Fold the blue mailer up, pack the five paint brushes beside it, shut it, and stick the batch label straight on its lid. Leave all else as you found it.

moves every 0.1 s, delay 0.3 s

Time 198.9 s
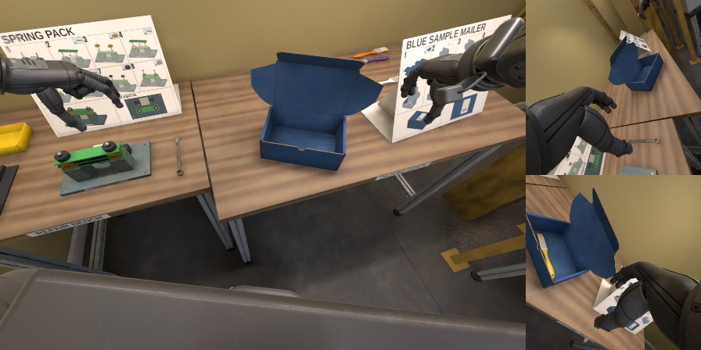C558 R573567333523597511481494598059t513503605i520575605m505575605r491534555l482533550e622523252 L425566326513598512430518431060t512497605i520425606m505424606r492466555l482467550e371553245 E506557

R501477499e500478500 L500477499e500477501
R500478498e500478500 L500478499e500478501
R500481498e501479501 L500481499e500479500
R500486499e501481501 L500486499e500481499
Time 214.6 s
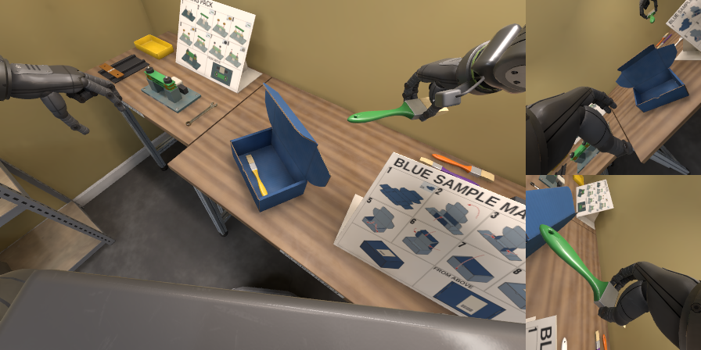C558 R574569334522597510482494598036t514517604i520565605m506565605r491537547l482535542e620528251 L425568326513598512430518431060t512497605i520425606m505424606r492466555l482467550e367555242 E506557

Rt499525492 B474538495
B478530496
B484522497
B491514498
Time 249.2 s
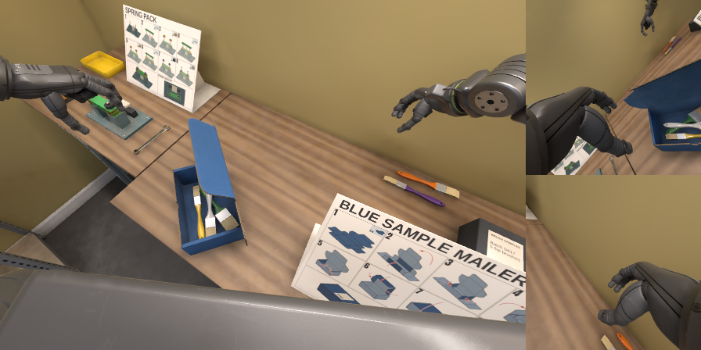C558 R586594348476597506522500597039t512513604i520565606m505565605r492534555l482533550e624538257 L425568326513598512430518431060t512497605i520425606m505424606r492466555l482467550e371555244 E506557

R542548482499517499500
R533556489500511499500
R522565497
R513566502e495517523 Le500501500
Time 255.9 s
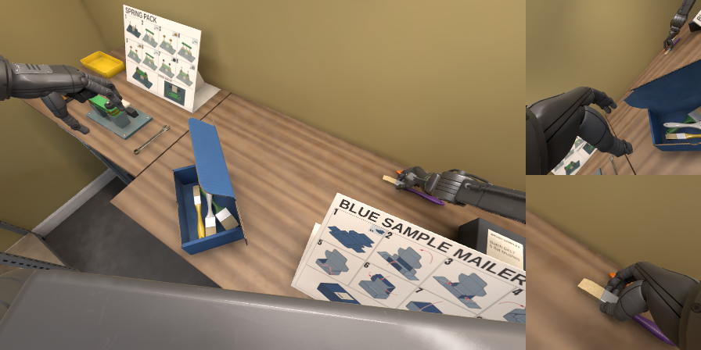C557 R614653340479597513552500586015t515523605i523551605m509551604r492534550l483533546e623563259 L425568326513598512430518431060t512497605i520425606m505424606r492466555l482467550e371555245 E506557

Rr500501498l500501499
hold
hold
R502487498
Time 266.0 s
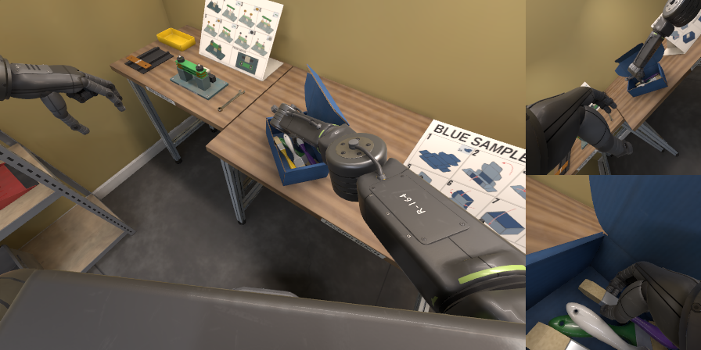C558 R534649385494599515593500538020t512520605i520553605m507552605r492536547l482535543e541577303 L425568326513598512430518431060t512497605i520425606m505424606r492466555l482467550e371555244 E506557

Rt501500500m499507500r500498506l501498504
Rm498505500r500499503l501499504
Rl500500503
Rr500500502l500500502
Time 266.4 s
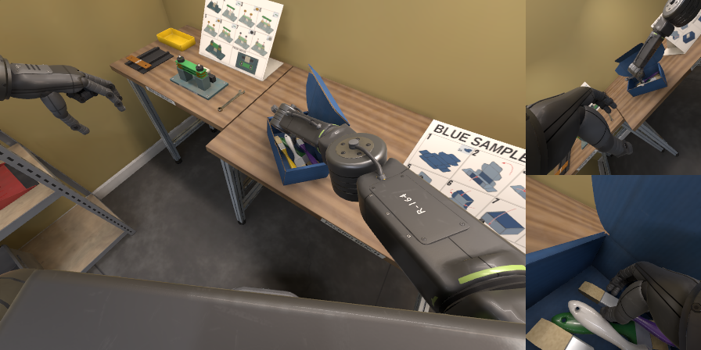C558 R534649384494599515593500538028t512518605i520558605m507559605r492535549l482534545e541577303 L425568326513598512430518431060t512497605i520425606m505424606r492466555l482467550e371555244 E506557

Rm499500500
Rl500500501
Rm499499500r500500502l500500501
Rm500499500
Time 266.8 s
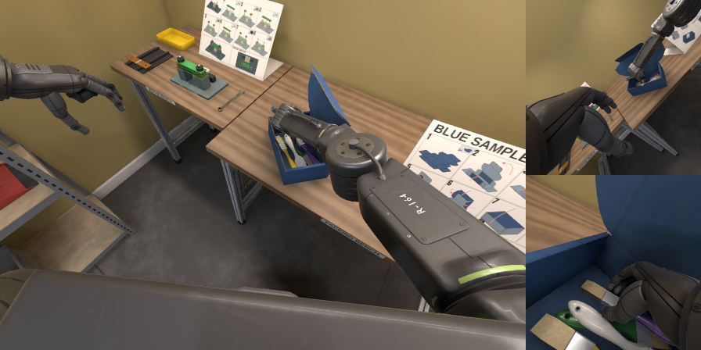C558 R534649385494599515593500538029t512519605i520559605m505562605r492534553l482533548e541577303 L425568326513598512430518431060t512497605i520425606m505424606r492466555l482467550e371555244 E506557

R501494497m500498500
R499482497m501498500r500499501e521490505
R496465497e529482509
R490447496e530471510
R483436494501498501500t500498500i500503500m500502500e523456513
R474435491501493501500e516447511
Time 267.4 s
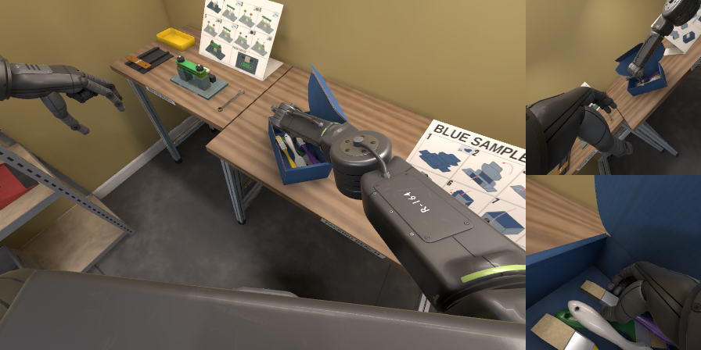C558 R534648384494599515593500538028t512519605i520559605m505560605r492534555l482533550e544575304 L425568326513598512430518431060t512497605i520425606m505424606r492466555l482467550e371555244 E506557

R465440487501486501500e510441507
R456450482502475502500e509444504 Le500499502
R453456477502468503500e514450500
R460457473501465502500e518457498
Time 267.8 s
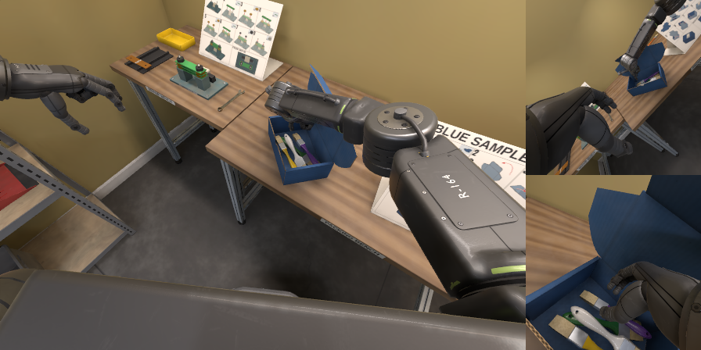C558 R526626383493598517591500542031t512518605i520561605m505561605r492533556l482533550e554557308 L425568326513598512430518431060t512497605i520425606m505424606r492466555l482467550e371555244 E506557

R473452470500468499500e524459494
R491446468497473495500e527459491
R505441466495478492500e526450486
R514439464493480491500e525443480
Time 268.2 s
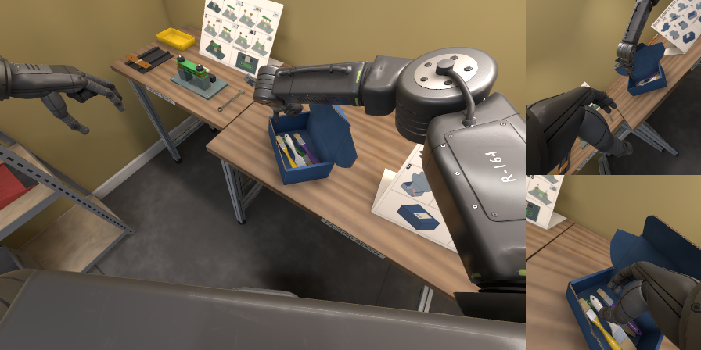C558 R512610375485598516570499571032t512517605i520562605m505561605r492533556l482533550e561540308 L425568326513598512430518431060t512497605i520425606m505424606r492466555l482467550e371555244 E506557

R519439464493481490500e522438474
R524443466493482489500e520441469
R531449470494483490500e523448466
R542457476495486494500e537464464
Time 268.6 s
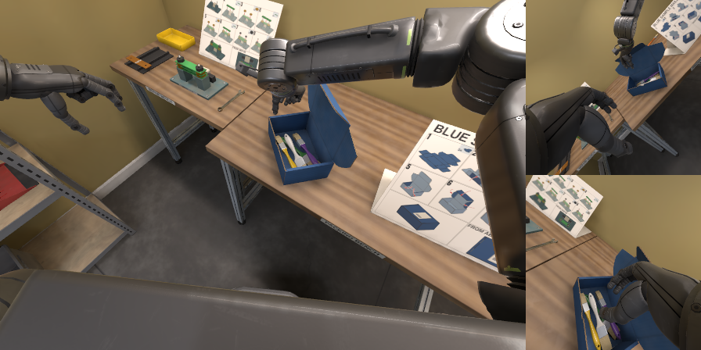C558 R512593365490599509551498586032t512517605i520562605m505561605r492533556l482533550e567527304 L425568326513598512430518431060t512497605i520425606m505424606r492466555l482467550e371555244 E506557

R554465482497489498500
R566476489499491502500
R564485494500492503500
R544493496
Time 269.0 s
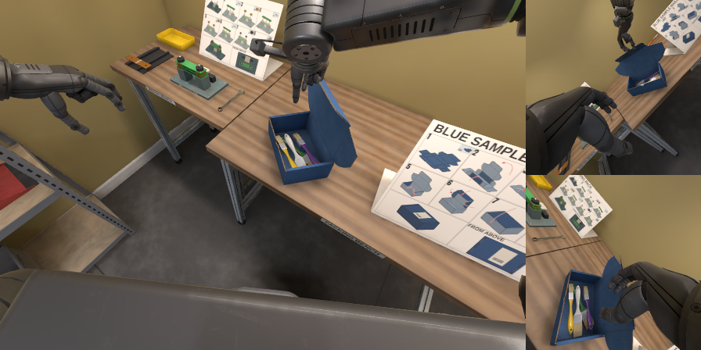C558 R524573355500600501531499595032t512517605i520562605m505561605r492533556l482533550e582507290 L425568326513598512430518431060t512497605i520425606m505424606r492466555l482467550e371555244 E506557

hold
R505499499
hold
R500500499
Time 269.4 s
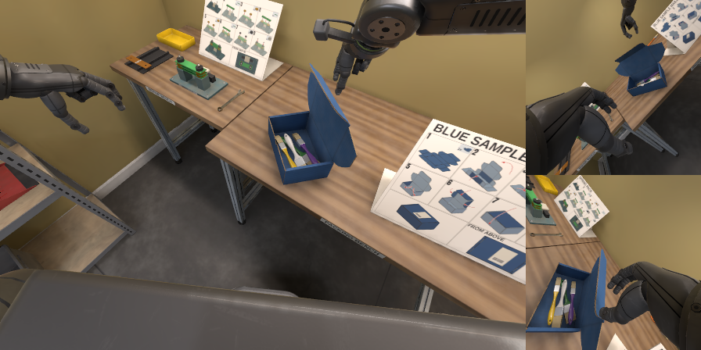C558 R541568353497600501523499597032t512517605i520562605m505561605r492533556l482533550e595510282 L425568326513598512430518431060t512497605i520425606m505424606r492466555l482467550e370555244 E506557

hold
B503497500
B509490499
B517482499
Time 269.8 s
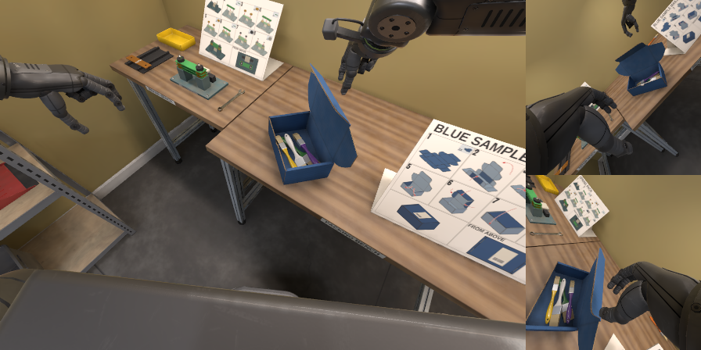C558 R543568352497600501523500597032t512517605i520562605m505561605r492533556l482533550e597510281 L425568326513598512430518431060t512497605i520425606m505424606r492466555l482467550e371555244 E506557

B524475498
B530468498
B535462497
B540457497
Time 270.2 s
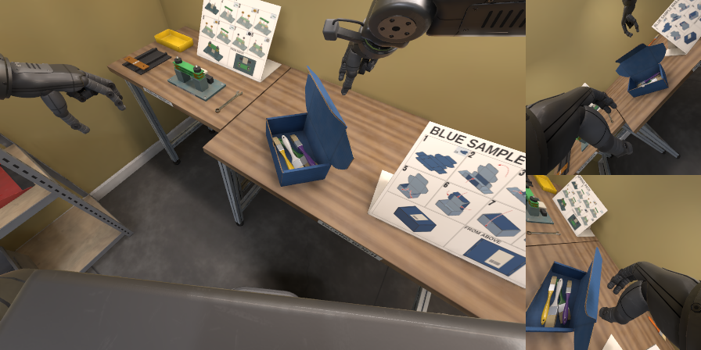C557 R543568353498600501523499597032t512517605i520562605m505561605r492533556l482533550e599510283 L426568327513598513430518431060t512497605i520425606m505424606r492466555l482467550e373555246 E506557

B543453497
B545452497
B545451496
B544452496
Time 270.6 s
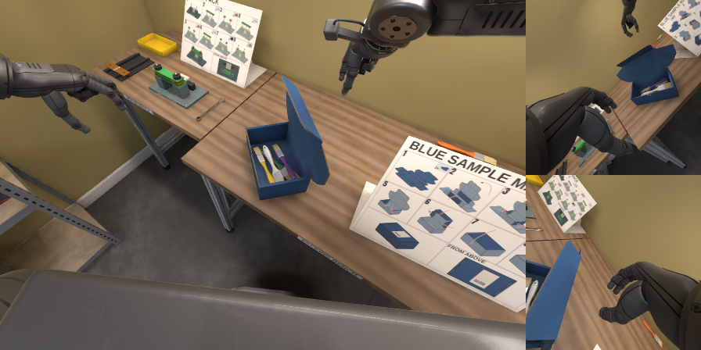C558 R543568353497600501523500597032t512517605i520562605m505561605r492533556l482533550e597510281 L425568326513598512430518431060t512497605i520425606m505424606r492466555l482467550e371555245 E506557

B542454497
B539458497
B535463497
B529469498
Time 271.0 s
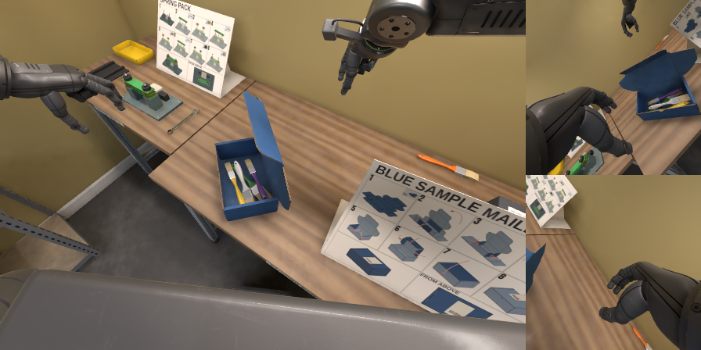C558 R543569352497600501523500597032t512517605i520562605m505561605r492533556l482533550e597510281 L425568326513598512430517431060t512497605i520425606m505424606r492466555l482467550e371555244 E506557

B523476498
B516484499
B508492499
hold
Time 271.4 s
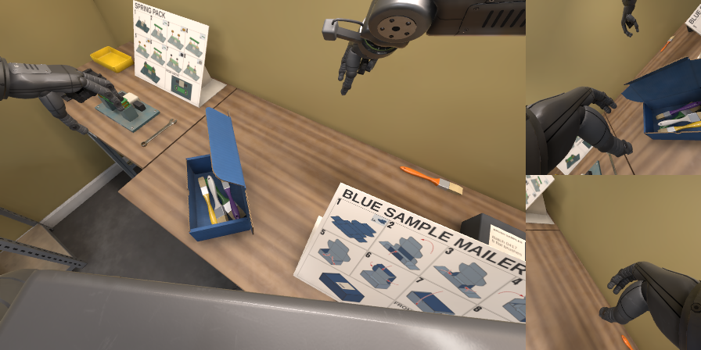C558 R542569352497600501523500597032t512517605i520562605m505561605r492533556l482533550e597510281 L425568326512598512430517431060t512497605i520425606m505424606r492466555l482467550e371555244 E506557

hold
hold
hold
hold
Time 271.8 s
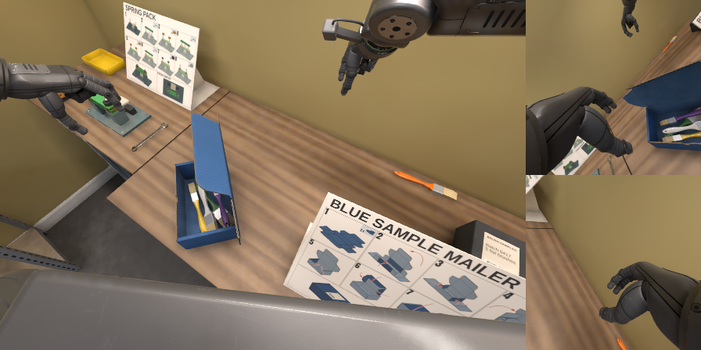C558 R542568352497600501523500597032t512517605i520562605m505561605r492533556l482533550e596510280 L425568325513598512430518431060t512497605i520425606m505424606r492466555l482467550e370555243 E506557

hold
hold
hold
hold
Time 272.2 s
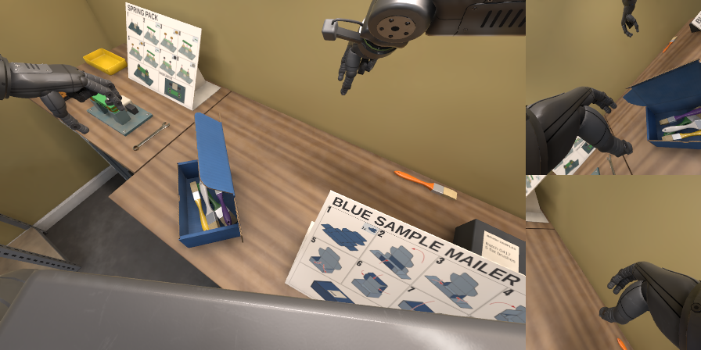C558 R543569352497600501523500597032t512517605i520562605m505561605r492533556l482533550e597510281 L425568326513598512430518431060t512497605i520425606m505424606r492466555l482467550e371555244 E506557

hold
hold
R505502498
R524510494502502500500
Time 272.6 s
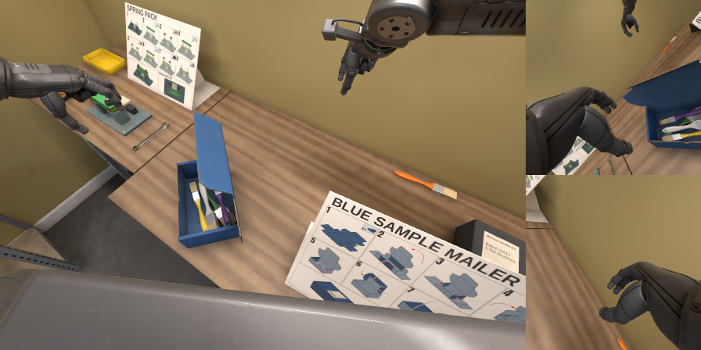C558 R543568352497600501523500597032t512517605i520562605m505561605r492533556l482533550e597510281 L425568326513598512430518431060t512497605i520425606m505424606r492466555l482467550e371555244 E506557

R546519489503504499500
R562527485504506498500
R568530483504507498500e545534468
R569531483505507498500e544541465
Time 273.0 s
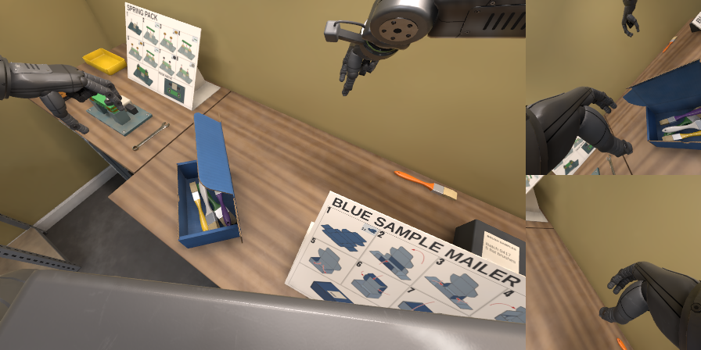C558 R547570351497600502524499597032t512517605i520562605m505561605r492533556l482533550e602512278 L425568326513598512430518431060t512497605i520425606m505424606r492466555l482467550e371555244 E506557

R568531484505507498500e541547462
R568531484504507498500e536549459
R568531484504507498500
R568531484504506498500
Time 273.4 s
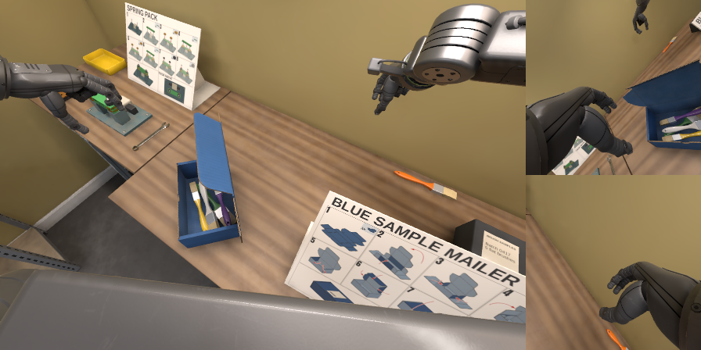C558 R569581347500600508531493595032t512517605i520562605m505561605r492533556l482533550e617526266 L425568326513598512430518431060t512497605i520425606m505424606r492466555l482467550e370555244 E506557

R568531484505506498500
R568530484505507498500
R567531484505507498500
R562534485505507498500
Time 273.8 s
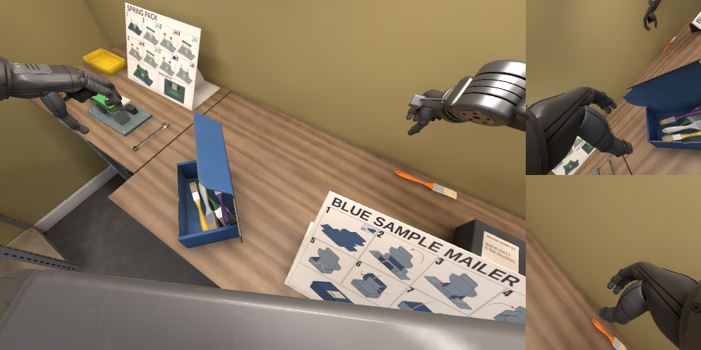C558 R590590343502599512537488592032t512517605i520562605m505561605r492533556l482533550e625537254 L425568326513598512430518431060t512497605i520425606m505424606r492466555l482467550e371555244 E506557

R556538487504507498500
R545546492503505498500
R534555497e499511506 Le501500501
R521565502501501499500e497511521
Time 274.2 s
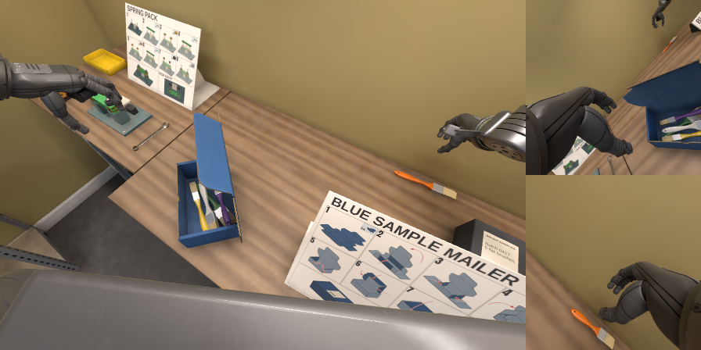C558 R616603337505598518545482587032t512517605i520562605m505561605r492533556l482533550e629548238 L425568326513598512430518431060t512497605i520425606m505424606r492466555l482467550e370555244 E506557

R511567505e495513530
R503549504
hold
R498507500
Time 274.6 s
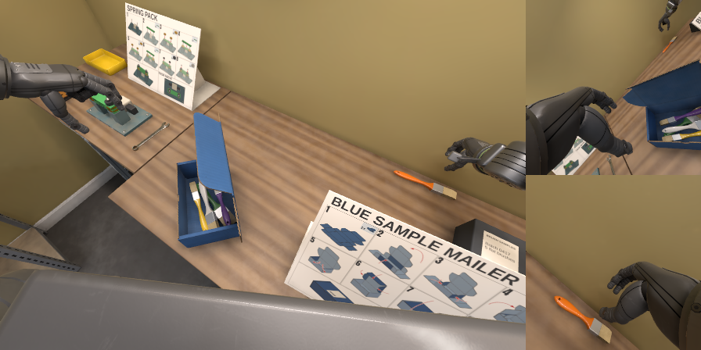C557 R627619337507598519548480586032t512517605i520562605m505561605r492533556l482533550e628551241 L425568326513598512430518431060t512497605i520425606m505424606r492466555l482467550e370555245 E506557

hold
hold
hold
hold
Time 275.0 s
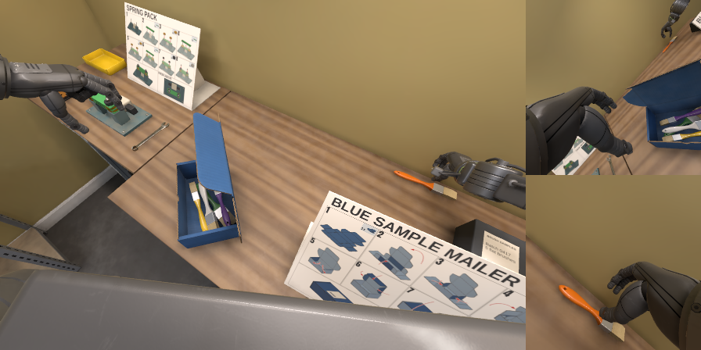C558 R628632337507598519548479585032t512517605i520562605m505561605r492533556l482533550e627553246 L425568326513598512430518431060t512497605i520425606m505424606r492466555l482467550e370555244 E506557

hold
R499499500
hold
hold
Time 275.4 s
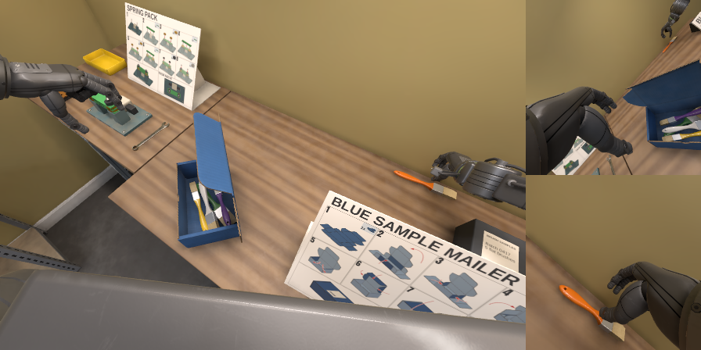C558 R628632338507598520548479585032t512517605i520562605m505561605r492533556l482533550e627553247 L425568326513598512430518431060t512497605i520425606m505424606r492466555l482467550e370555244 E506557

hold
R505520506t500501500i500499500m500499500
R510540511500501500500
R511551513
R508549510
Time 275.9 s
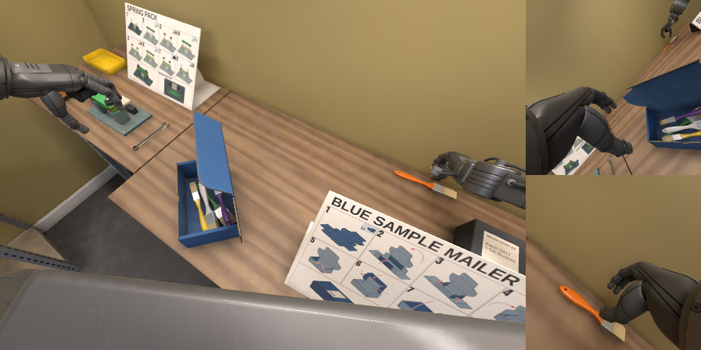C557 R628633339507598520548479585032t512517605i520562605m505561605r492533556l482533550e627554248 L425568326513598512430518431060t512497605i520425606m505424606r492466555l482467550e370555244 E506557

R504537506
R501525501
R500513499
hold
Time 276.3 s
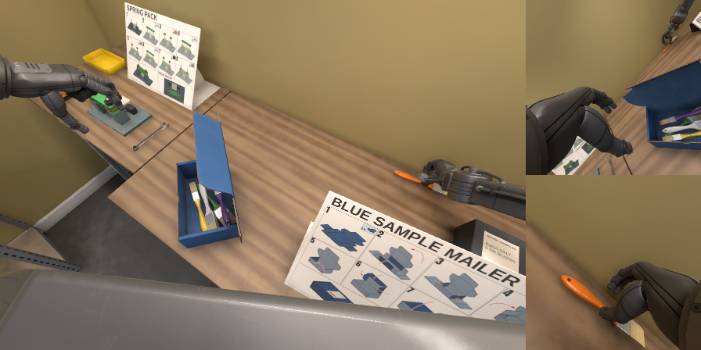C558 R631650342507598519548480585030t513518605i520561605m505561605r492533556l482533550e623561258 L425568326513598512430517431060t512497605i520425606m505424606r492466555l482467550e370555244 E506557

Rt500504500i500495500m500495500
hold
Ri500495500m500495500
Rt501503500i500494500m500495500
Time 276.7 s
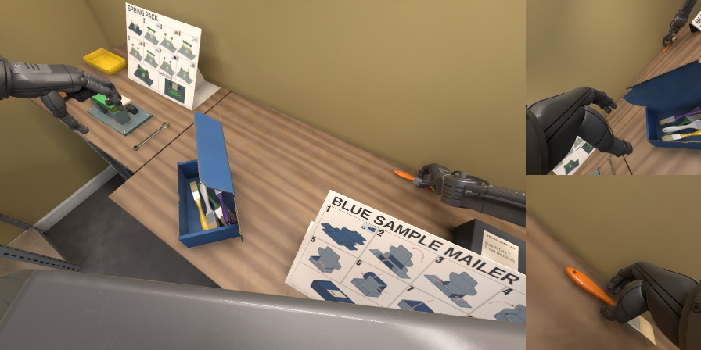C557 R632652343507598520548479585027t512521604i520561605m505560605r492533556l482533550e623563260 L425568326513598512430518431060t512497605i520425606m505424606r492466555l482467550e371555245 E506557

Rt501504500i500495500m500495500
Ri500494500m500495500
Rt500504500i500494500m500495500
Rt500504500i500494500m500495500
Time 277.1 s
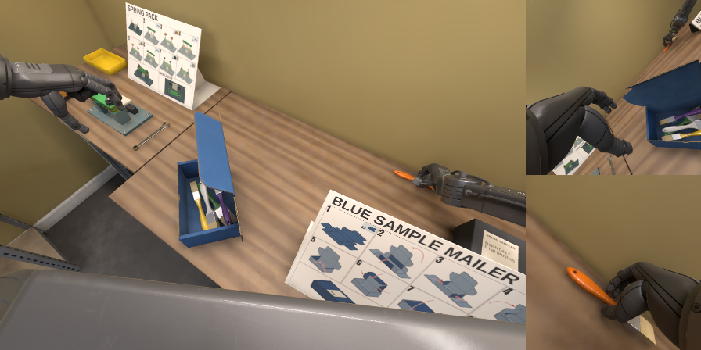C557 R632652343507598519548480585018t512522604i520553606m505553605r492533556l482533550e623563260 L425568327513598512430518431060t512497605i520425606m505424606r492466555l482467550e371555245 E506557

Ri499494500m500495500
Rt500504501i499494500m500495500
Rt501505499i499496499m500497499
Rt502519493i498490495m500492495r500500498l501500499
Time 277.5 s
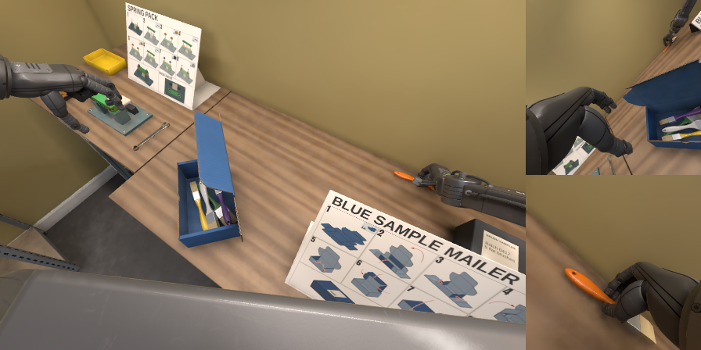C557 R632652343507598519548480585010t512525604i521547606m505548605r492533556l482533550e623563260 L425568327513598512430518431060t512497605i520425606m505424606r492466555l482467550e371555245 E506557

Rt504531485i496484491m499486491l501500498
Rt505535482i496483490m499485490r500500497
Rt505535482i495482490m498484490l500500498
Rm499483490r500500498l500500498
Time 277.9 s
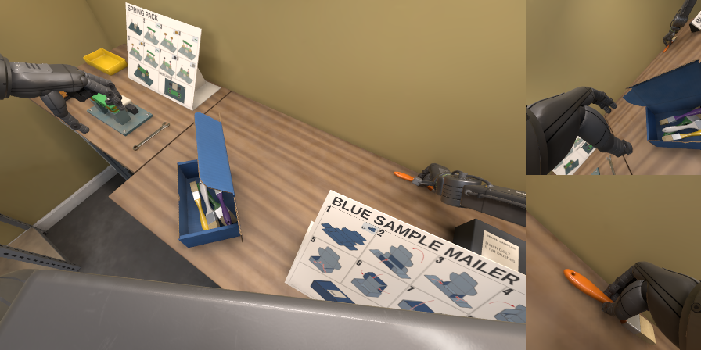C557 R632652343507598519548480585006t513526604i520545606m506546605r492533554l482533549e623563260 L425568327513598512430518431060t512497605i520425606m505424606r492466555l482467550e371555245 E506557

Ri496481490r500500498
Ri495481491r500500498l500500498
hold
Rr500500498l500501498
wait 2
R500488498t504534482r500501498l500501499
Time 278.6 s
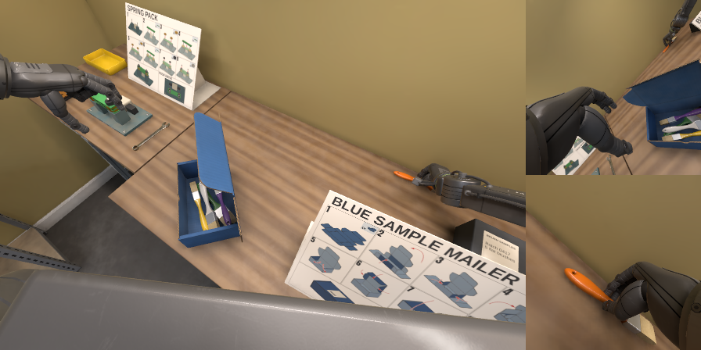C557 R632653343508598520549479585006t513527604i521545606m505545605r492533549l482534544e623564260 L425568327513598512430518431060t512497605i520425606m505424606r492466555l482467550e371555245 E506557

R499470496e508481487
R495448491e513471473
R491434484e515469461
R489427482t506534482r499501499e513473457
R489426484
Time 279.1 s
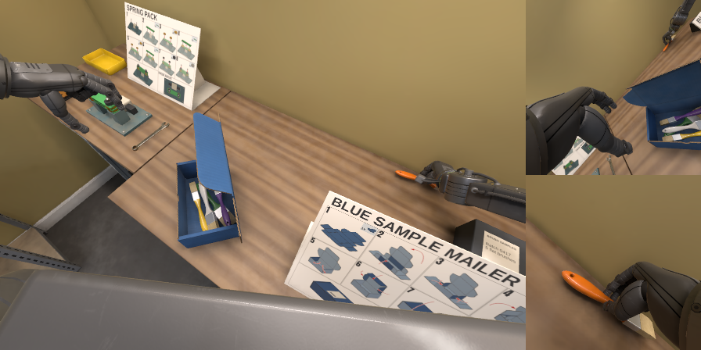C558 R631644342508598520548479585005t511527604i521544606m505546605r492534548l482535543e624558255 L425568326513598512430517431060t512497605i520425606m505424606r492466555l482467550e370555244 E506557

R486428490
R479433495
R467442500498497501500
R456451504496495501500
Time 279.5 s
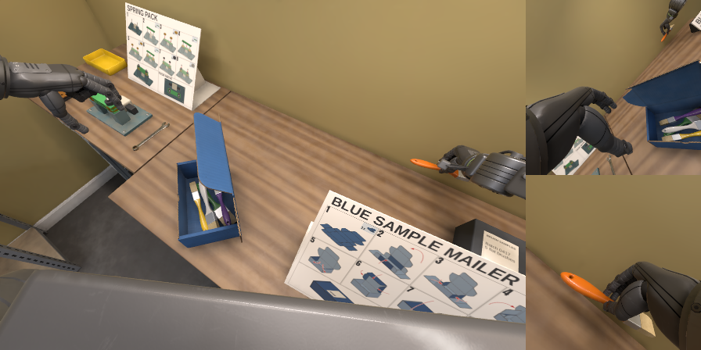C557 R627619337508598520549479585005t511527604i521544605m505546605r491535547l482535543e628551241 L425568326513598512430518431060t512497605i520425606m505424606r492466555l482467550e370555245 E506557

R444459508495493502500
R436464511495493502500
R432467513495493502500e492482540
R430468513495493502500e489478544
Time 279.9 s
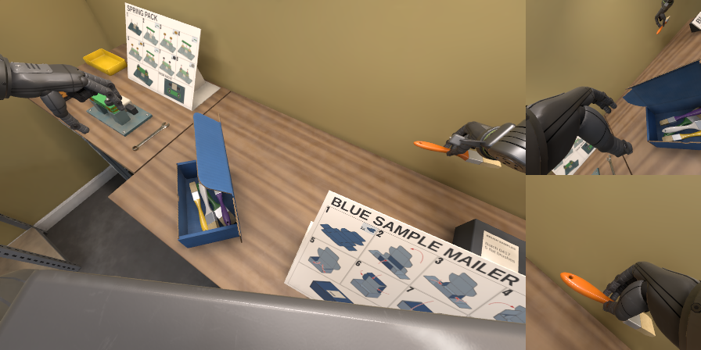C558 R614601338506598517545482587005t511527604i521544605m505546605r491535547l482535543e628548241 L425568326513598512430518431060t512497605i520425606m505424606r492466555l482467550e370555244 E506557

R430467513495493502500t508534482r500501500e484475548
R431467513495493502500e480475549
R431468513495493502500e476474549
R431469513495493502500e470467548
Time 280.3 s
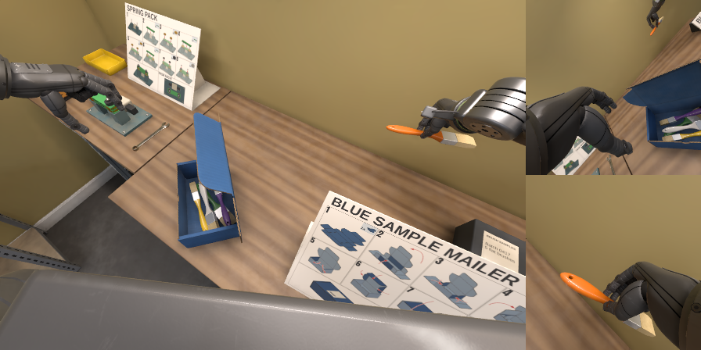C558 R593592342503599513539487591005t511527604i521544605m505546605r491535547l482535543e626544251 L425568326513598512430518431060t512497605i520425606m505424606r492466555l482467550e370555244 E506557

R430469512495493502500e463455544
R431468512496493502500e457454541
R431467512496493502500e453454536
R436469512496493502500e453462531
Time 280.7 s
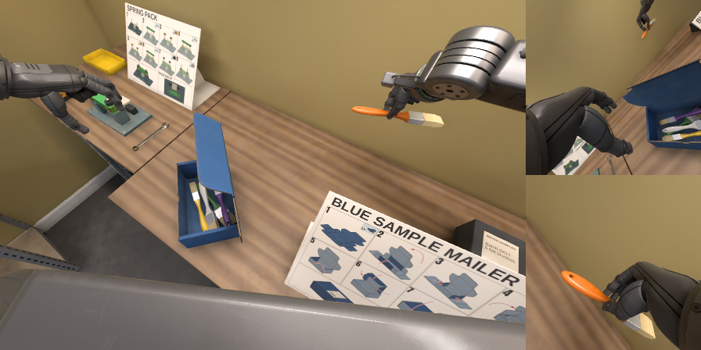C558 R569581347500600507532494595006t512527604i521544606m505546605r491536547l482535543e619534268 L425568326513598512430518431060t512497605i520425606m505424606r492466555l482467550e370555244 E506557

R455478508e465475521
hold
R494496500500499501500
hold
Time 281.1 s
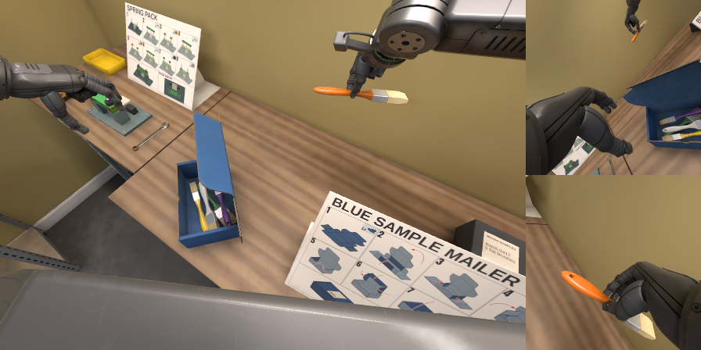C558 R544569352498600501524500597006t512527604i521544606m505546605r491536547l482535543e601516282 L425568326513598512430518431060t512497605i520425606m505424606r492466555l482467550e371555244 E506557

hold
hold
hold
hold
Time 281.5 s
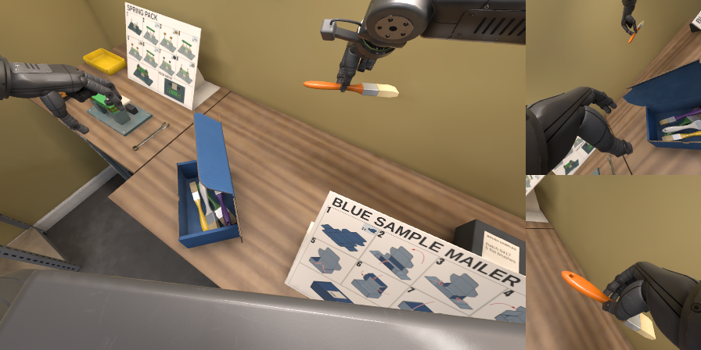C558 R542569352497600501523500597006t512527604i521544606m505546605r491536547l482535543e599516283 L425568326513598512430518431060t512497605i520425606m505424606r492466555l482467550e371555244 E506557

R502500497
hold
hold
hold
